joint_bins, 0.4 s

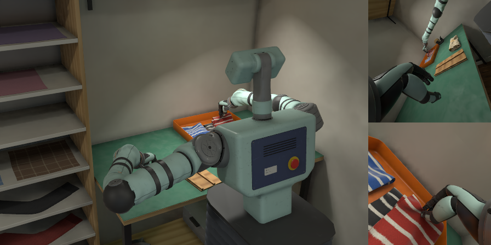R joints 76 44 -66 39 82 -33 22, 766 -328 65, 21 1 -98, 98 4 21, 0, tips 13 27 104, 17 39 104, 2 37 105. L joints -36 78 29 137 121 -40 -32, 325 287 142, 18 -25 -95, -56 77 -31, 30, tips 13 -18 105, 18 -60 106, 4 -60 105. Torso joints 196. Base. Camera -900 845 1013, 78 -44 -44, -48 -87 2

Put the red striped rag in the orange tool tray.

121 123 124 123 96 163 143 0 128 128 128 128 128 128 128 128 128 128 128 128 128 128 128 128 94 128 128 128 128 128 128 128 128 128 128 128 128 128
